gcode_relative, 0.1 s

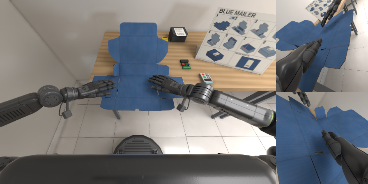R 397 -134 857, 22 23 -95, 66 68 32, 27, tips 56 104 74, 27 143 97, 4 148 108, -17 145 98, -40 123 85. L 358 201 867, 18 -26 -95, -54 78 -31, 29, tips 55 -104 74, 27 -143 99, 5 -154 102, -17 -145 98, -40 -121 88. Base. Head 0 55. Camera 87 0 1354, 53 0 -85, 0 -100 0

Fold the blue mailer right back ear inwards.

T1 G91 G1 X2.1 Y-12.3 Z2.5 A0.0 B-0.2 C1.0 S28.4
T1 M100 (middle) -0.7 -0.2 -1.1
T2 G91 G1 X-0.2 Y-0.4 Z0.2 A0.0 B0.0 C0.0 S27.8
T2 M100 (index) 0.2 -0.9 -1.0
